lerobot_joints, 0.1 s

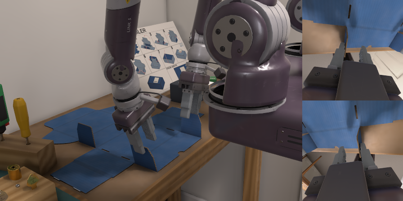R joints -6 11 61 95 62 21 -53, 343 -88 925, 0 32 -95, 0 -95 -32, 39. L joints 1 7 66 93 54 23 -52, 340 125 924, 0 -32 -95, 1 -95 32, 39. Torso joints 800. Base. Camera -138 663 1300, 60 -72 -35, -78 -63 -5
{"right_j1.pos": -5.9, "right_j2.pos": 11.0, "right_j3.pos": 61.4, "right_j4.pos": 95.2, "right_j5.pos": 61.5, "right_j6.pos": 21.3, "right_j7.pos": -53.4, "right_grip.pos": 42, "left_j1.pos": 1.5, "left_j2.pos": 7.3, "left_j3.pos": 66.5, "left_j4.pos": 92.6, "left_j5.pos": 53.9, "left_j6.pos": 23.3, "left_j7.pos": -52.3, "left_grip.pos": 42, "t1.pos": 799.9, "forward.pos": 0.0, "left.pos": 0.0, "turn_left.pos": 0.0}

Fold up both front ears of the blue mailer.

{"right_j1.pos": -9.8, "right_j2.pos": 11.9, "right_j3.pos": 62.4, "right_j4.pos": 93.2, "right_j5.pos": 64.5, "right_j6.pos": 21.2, "right_j7.pos": -52.4, "right_grip.pos": 31, "left_j1.pos": -2.2, "left_j2.pos": 7.7, "left_j3.pos": 68.2, "left_j4.pos": 90.7, "left_j5.pos": 57.6, "left_j6.pos": 23.3, "left_j7.pos": -52.3, "left_grip.pos": 32, "t1.pos": 799.9, "forward.pos": -0.1, "left.pos": -0.2, "turn_left.pos": 0.0}
